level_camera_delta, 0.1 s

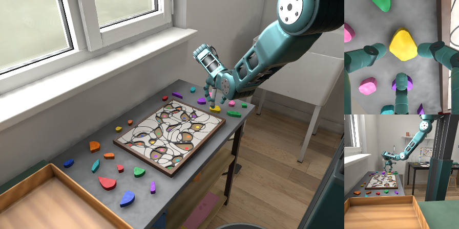R 189 623 971, 0 100 0, -99 0 -16, 49, tips 0 -33 153, 29 16 152, -29 16 152. Base. Camera 1447, 0 58 81, 100 1 0

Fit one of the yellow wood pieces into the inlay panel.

R500503500500500500501t500500500i500500500m500500500 B500500500
